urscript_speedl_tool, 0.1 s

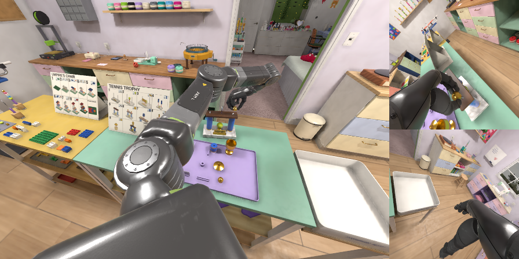R 503 231 -87, 0 100 0, 91 0 41, 96, tips 15 -12 123, 21 106 124, 4 106 125, -13 107 122, -28 104 102. L 216 415 625, -1 100 0, 94 1 -34, 17, tips 16 -30 124, 24 -61 125, 6 -63 125, -10 -42 56, -22 -42 51. Base. Head 66 42. Camera 611, -1 68 73, 100 2 0

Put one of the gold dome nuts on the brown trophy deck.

speedl(in_tool([0.000, 0.000, 0.000, 0.00, 0.00, 0.00]), a=5) # right
rq_move(0) # right
set_thumb([0.000, 0.000, 0.000]) # right
set_index([0.000, 0.000, 0.000]) # right
set_middle([0.000, 0.000, 0.000]) # right
set_ring([0.000, 0.000, 0.000]) # right
set_little([0.000, 0.000, 0.000]) # right
speedl(in_tool([0.000, -0.002, 0.023, 0.00, 0.00, 0.00]), a=5) # left
rq_move(249) # left
set_thumb([0.000, 0.000, 0.000]) # left
set_index([0.000, 0.000, 0.000]) # left
set_middle([0.000, 0.000, 0.000]) # left
set_ring([0.000, 0.000, 0.000]) # left
set_little([0.000, 0.000, 0.000]) # left
set_base([0.000, 0.000, 0.00])
set_head([0.00, 0.00])
